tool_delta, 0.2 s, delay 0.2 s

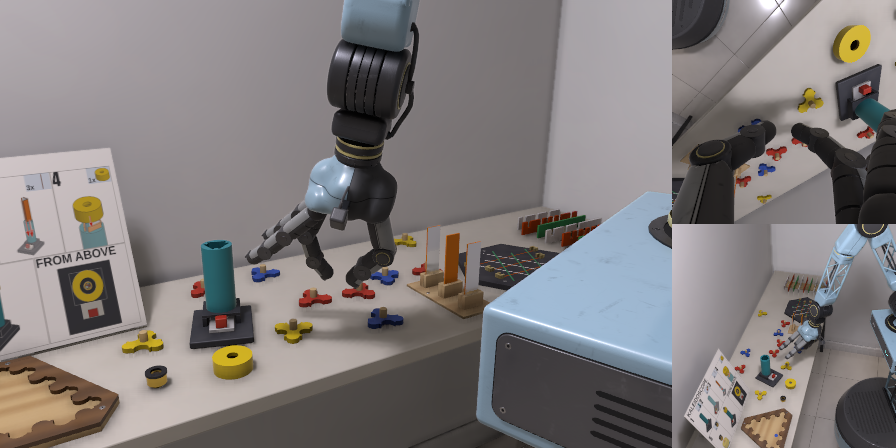R 1 297 743, -13 96 26, -95 -19 23, 18, tips 0 -22 176, 30 119 162, 0 19 178, -30 118 163. Camera 424, 0 30 96, 100 2 0

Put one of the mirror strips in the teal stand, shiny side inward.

R421439479506505535501t500500500i500502497m500500500r500506496
